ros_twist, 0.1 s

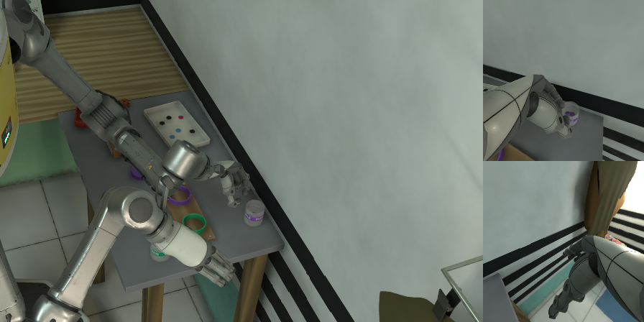R 570 -242 1014, 32 38 -87, 77 -64 0, 104, tips 9 -10 133, 25 112 135, 7 113 135, -11 113 131. L 679 49 898, 48 -28 -83, -50 -87 0, 8, tips 17 -34 122, 18 -68 124, 7 -47 80, -11 -44 71. Camera 454 -1177 2162, 12 73 -67, 99 -6 12

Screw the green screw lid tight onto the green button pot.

right_twist: {linear: {x: 0.000, y: 0.000, z: 0.000}, angular: {x: 0.00, y: 0.00, z: 0.00}}
right_gripper: {position: 0.104}
right_thumb: {thumb_x: 0.000, thumb_y: 0.000, thumb_z: 0.000}
right_index: {index_x: 0.000, index_y: 0.000, index_z: 0.000}
right_middle: {middle_x: 0.000, middle_y: 0.000, middle_z: 0.000}
right_ring: {ring_x: 0.000, ring_y: 0.000, ring_z: 0.000}
left_twist: {linear: {x: 0.000, y: 0.000, z: 0.000}, angular: {x: 0.00, y: 0.00, z: 0.00}}
left_gripper: {position: 0.011}
left_thumb: {thumb_x: -0.009, thumb_y: 0.032, thumb_z: 0.030}
left_index: {index_x: 0.003, index_y: -0.048, index_z: 0.052}
left_middle: {middle_x: 0.001, middle_y: 0.002, middle_z: 0.047}
left_ring: {ring_x: 0.000, ring_y: 0.000, ring_z: 0.000}
